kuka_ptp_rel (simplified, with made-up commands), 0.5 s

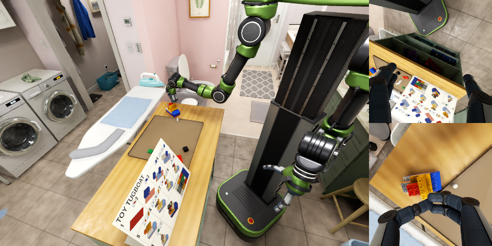R joints 64 13 87 -19 -62 -152, 290 -717 139, 0 -3 -100, -2 100 -3, 0, tips 0 -5 128, 12 4 130, -12 5 130. L joints 6 -16 142 -9 -101 -128, 360 210 265, 4 -40 -92, 56 77 -31, 126, tips 0 75 145, 12 -74 147, -12 -74 147. Torso joints 802. Base. Camera 787 325 880, -37 -66 -65, -84 54 -6

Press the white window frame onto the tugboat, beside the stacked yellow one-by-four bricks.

R: PTP_REL {A1 0.40, A2 0.40, A3 -6.67, A4 -0.12, A5 5.94, A6 0.57}
